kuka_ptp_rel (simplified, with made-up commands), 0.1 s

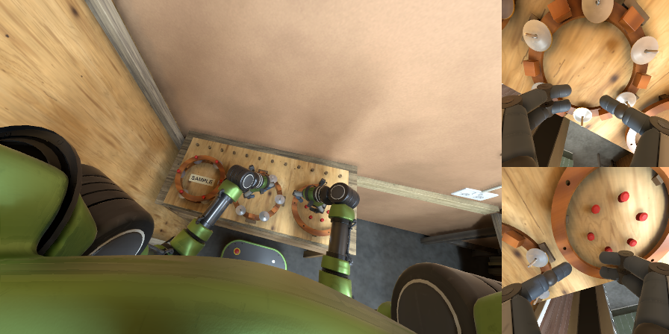R joints 2 -15 110 39 -85 105, 381 -161 96, 0 1 -100, -28 -96 -1, 35, tips 0 -27 129, 12 26 130, -12 26 130. L joints -22 -15 110 25 -64 138, 381 56 95, 0 1 -100, 52 -85 -1, 36, tips 0 27 129, 12 -26 131, -12 -26 131. Torso joints 816. Base. Camera 92 15 941, 43 11 -90, 24 -97 0

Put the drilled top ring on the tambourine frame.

R: PTP_REL {A1 4.53, A2 0.34, A3 -0.26, A4 0.41, A5 -2.83, A6 -3.16}
R: GRIP(35.5)
L: PTP_REL {A1 -3.66, A2 1.73, A3 -1.47, A4 -1.26, A5 0.59, A6 2.29}
L: GRIP(36.1)
